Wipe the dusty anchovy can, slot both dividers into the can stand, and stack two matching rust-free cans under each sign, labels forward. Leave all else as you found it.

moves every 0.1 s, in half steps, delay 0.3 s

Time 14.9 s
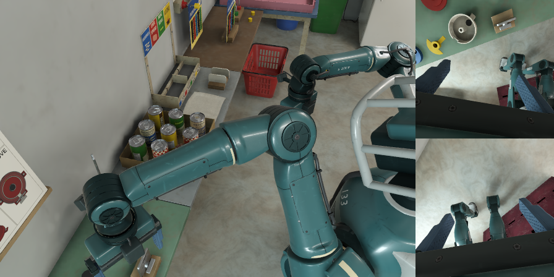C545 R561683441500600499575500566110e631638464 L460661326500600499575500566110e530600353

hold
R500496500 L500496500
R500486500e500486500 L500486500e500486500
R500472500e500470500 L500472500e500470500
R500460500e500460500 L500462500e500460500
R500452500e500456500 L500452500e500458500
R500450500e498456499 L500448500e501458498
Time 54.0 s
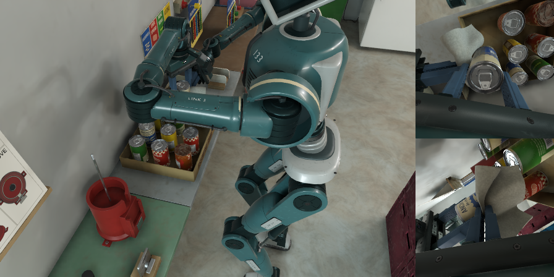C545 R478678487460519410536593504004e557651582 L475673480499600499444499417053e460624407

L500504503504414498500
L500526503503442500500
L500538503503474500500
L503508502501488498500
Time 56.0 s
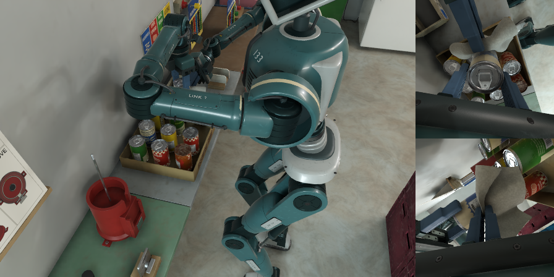C545 R479678488460519410536593504004e557651582 L475672480500600499558500419053e460622407

hold
hold
L500524503503506500500
R500498497 L500542503503512500500
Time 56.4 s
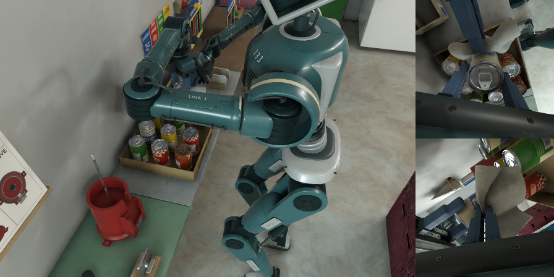C545 R479678488460519410536593504004e557651582 L475673480500600499560499420053e460622407

L502514501501514498500
L503474502500512500500
L503454502500512500500
L503458502501514498500
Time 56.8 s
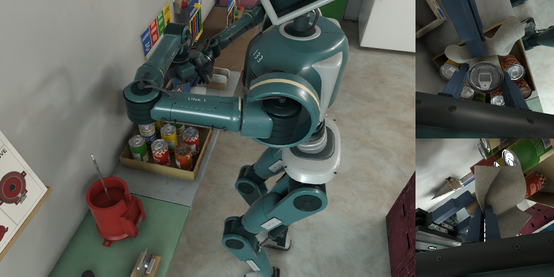C545 R479678488461519410536593504004e557651582 L475678480500600500555500416053e460625406

R498502499 L502490501503514500500
L500524503503512500500
L500542503501512498500
L502538501500512500500
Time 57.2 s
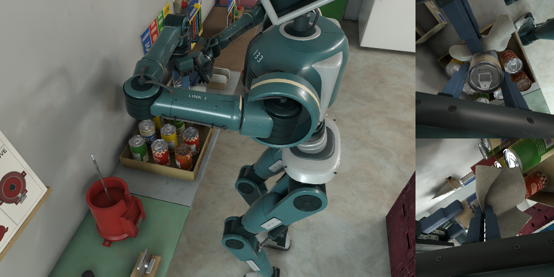C545 R479678488461519410536593504004e557651582 L475672480499600500547500412053e460622407

L502506501500514500500
R500498497 L502472501501514498500
L503454502501512498500
L503456502501512498500
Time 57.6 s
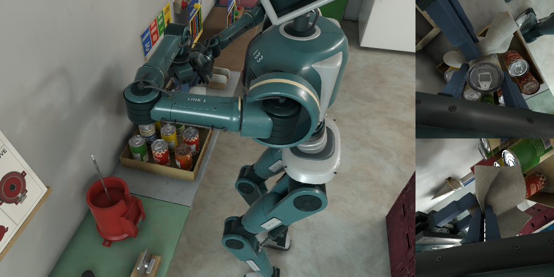C545 R478678488461519410536593504004e557651582 L475678480500600499540500408053e460625407

L500482503502514501500
L500510503503518500500
L502516501501548498500
L502506501500580500500
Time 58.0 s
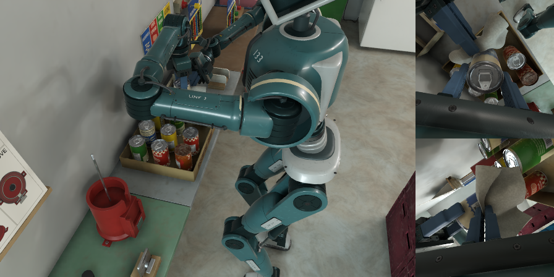C545 R479678488461519410536593504004e557651582 L475671480499600499531500405053e460622407

L502498501500594500500
L502498501498598499500
L502500501498598499500
R498500499 L502498501500596500500
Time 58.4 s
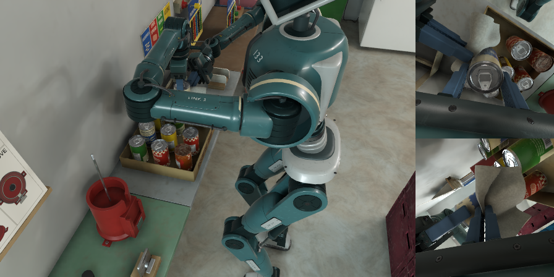C545 R479678488461519410536593504004e557651582 L475673480499600500481500402053e460624407

L502498501500596500500
R497500498 L502502501498594499500
L502524501498570499500
L502540501500544500500
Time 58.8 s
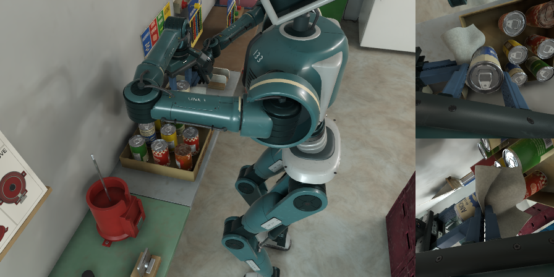C545 R479678487461519410536593504004e557651582 L475673480499600500420500440053e460625407

L502514501501532498500
L503476500501532498500
L503458500500532500500
L503460500500530500500
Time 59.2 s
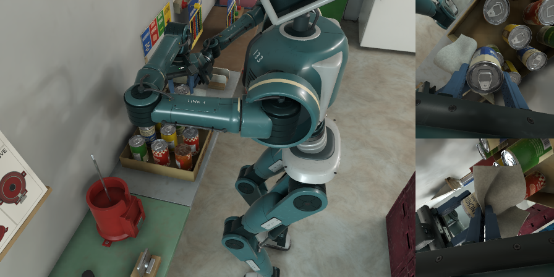C545 R478679487461520410536593505004e557651582 L475677481500600500403500477053e460627407

L502490501500530500500
R500500497 L502524501500530500500
L502542501501530498500
L500538503501530498500
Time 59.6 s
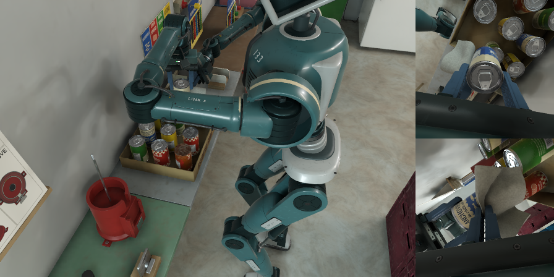C545 R478678487461519410536593504004e557651582 L475672480499600500400499501053e460625407

L502508501500532500500
L502472501500532500500
L503454502500532500500
L502456501501530498500
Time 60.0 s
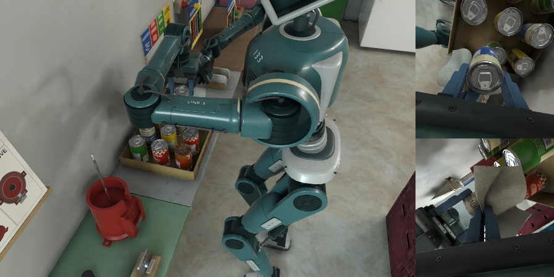C545 R478678487461519410536593504004e557651582 L475678480500600500403500524053e460628407

L502490501501530498500
L502524501500530500500
L502542501500530500500
L502538501501530498500
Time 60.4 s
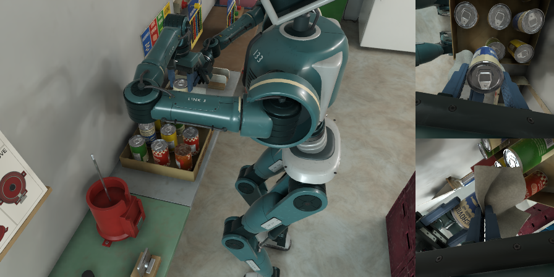C545 R478678487461519410536593504004e557651582 L475672480500600500412500547053e460625407

L502506501501532498500
L502472501500532500500
L502454501500530500500
L502456501501530498500
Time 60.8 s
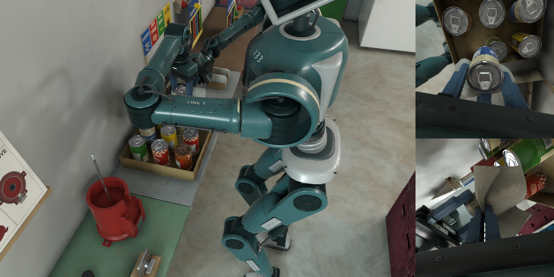C545 R478678487461519410536593504004e557651582 L475678480500600500425500567053e460629407

L502490501501530498500
L502526501500530500500
L502542501500530500500
L502538501501532498500
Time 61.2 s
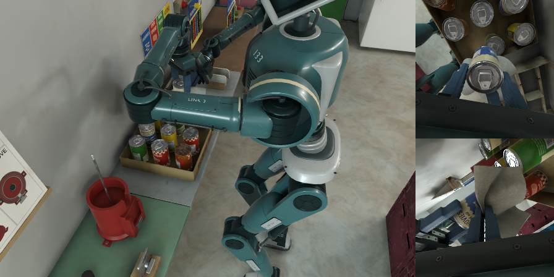C545 R478678487461519410536593504004e557651582 L475672480500600499443500582053e460626407

R498498496 L500500503501532498500
L502464501500534500500
R501500498 L503464502502558501500
L503484502501582498500
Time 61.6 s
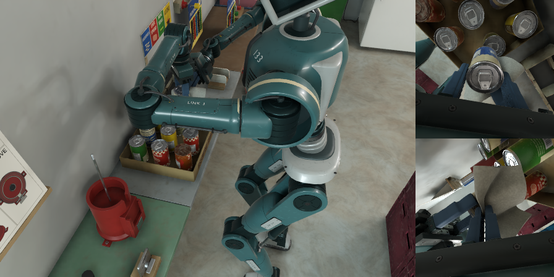C545 R478678487460519410536593504004e557651582 L475678480500600499465501594053e460629407

R498500496 L500496503501592498500
L502498501501596498500
R498498499 L502498501500598500500
L503498502500596500500
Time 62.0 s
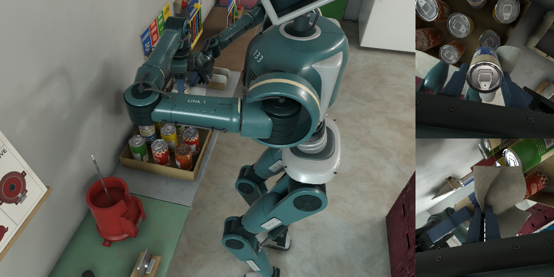C545 R478678487461519410536593504004e557651582 L475673480500600499519501598053e460627407

L503498502500596497500
R498500496 L503502502500590497500
L503524502501560498500
R498498499 L503540502501530498500
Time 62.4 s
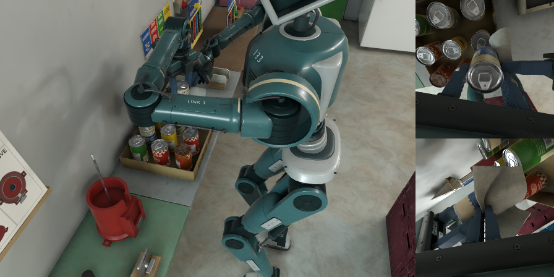C545 R478678487461519410536593504004e557651582 L475673480499600499581501559053e460627407

L503514502501514498500
L504476501500512500500
L504460501500512500500
L503458502501510498500
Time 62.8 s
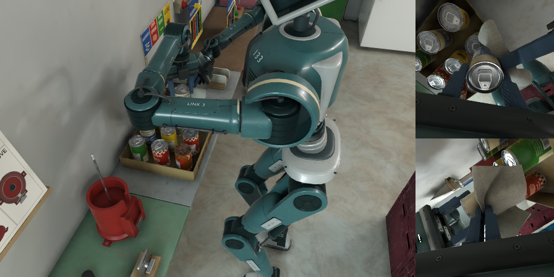C545 R479679487461520410536593505004e557651582 L475677480500600500594500533053e460630407

L502488504501510498500
L502524504503512500500
L503542502501512498500
L503538502501510498500
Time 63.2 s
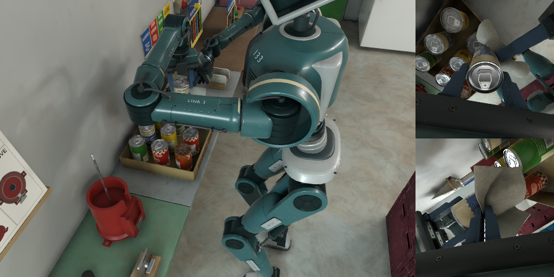C545 R479678487461519410536593504004e557651582 L475672480499600499597501524053e460627408

R500498497 L503508502501510498500
L503474502501512498500
L503454502503512500500
R498500499 L503456502503510500500
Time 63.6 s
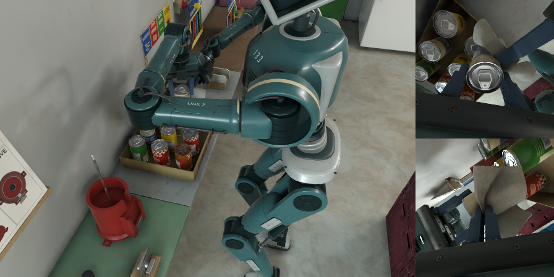C545 R479678488461520410536593504004e557651582 L475678480500600499599501516053e460630407

L503484502501510498500
L503510502501510498500
L502516501
L502506501501502498500
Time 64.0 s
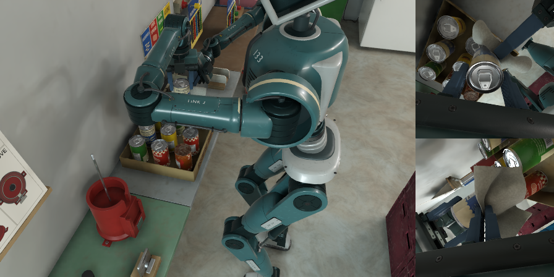C545 R479678488461519410536593504004e557651582 L475671480499600499600501507053e460627408

hold
hold
hold
hold
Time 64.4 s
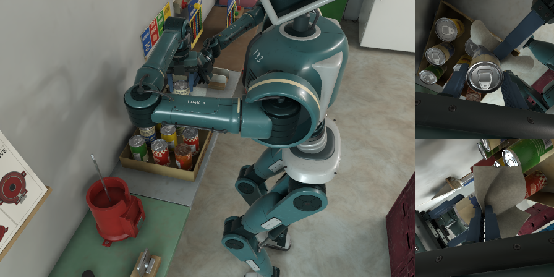C545 R479678488461519410536593504004e557651582 L475673480499600499600501504053e460628407

R500500500
R506500512503500500500
R515502527508498496500 L503496502
R522508540518492493500 L502486501501498498500
R526516551529486492500 L501474498500494500500
R530530556547480488500 L504474498500480500500
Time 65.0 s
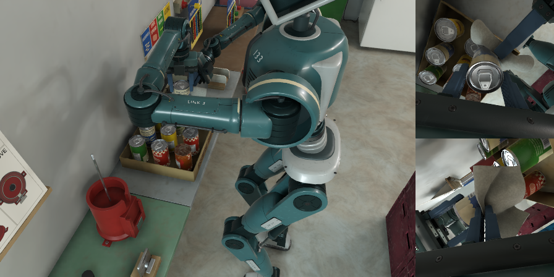C545 R480678490461521410537593506004e560648583 L475673480500600500600500504053e460628407

R529542558562474485500 L510486497500464500500
R525550562575472485500 L515510494500444500500
R523552566578472487500 L519532492500428500500
R521550567580474489500 L520542490500420500500
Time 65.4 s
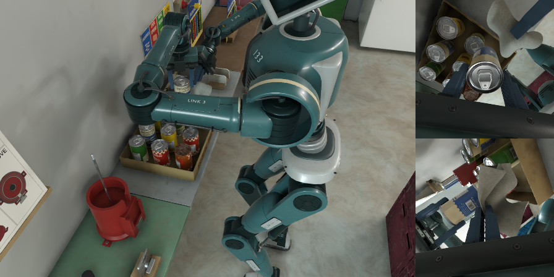C545 R486683501474548416540584535004e562640585 L476669480500600500599500515053e460626408

R520546569581478490500 L522542492502420501500
R518540565576482493500 L522544492503418500500
R514532557566486496500 L520544490501418498500
R510522543551490496500 L520544490501420498500
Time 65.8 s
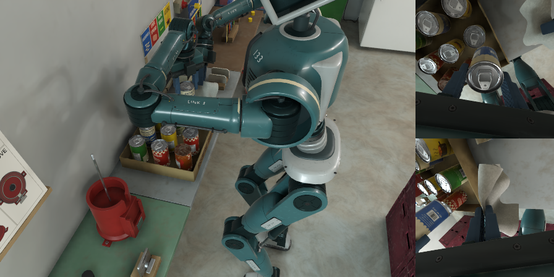C545 R491694515494588453535545582004e553638584 L480676478500600500577501564053e460629407

R506512528532494497500 L521546493500424500500
R503506512516498499500 L515548494500436500500
L510550497500450500500
R501502498503498500500 L504554498500458500500
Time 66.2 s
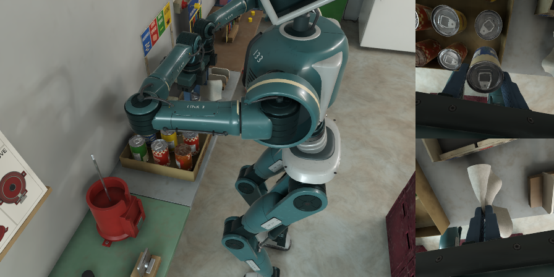C545 R493700527499600495528505596004e545639583 L485686476500600500526500597053e460635406

L503554500502464501500
L501546498502472501500
L501536498500480500500
L500522500
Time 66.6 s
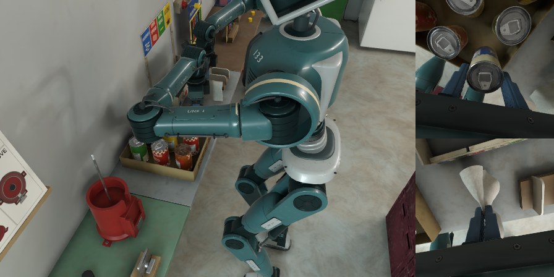C545 R494700527499600500527500596004e544639582 L487698476500600500488501599053e461642405

L500512500500496500510
L499504502500498500508
R500500500501500498500 L500500500
hold
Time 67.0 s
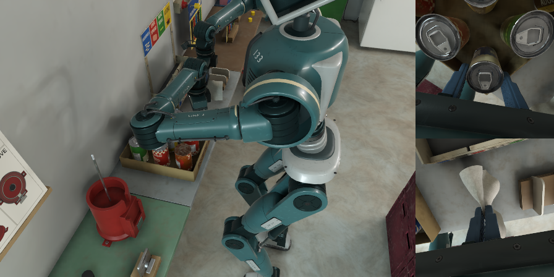C545 R494700527499600500527500596004e544639582 L487705476500600500475500597054e461645405

hold
hold
hold
hold
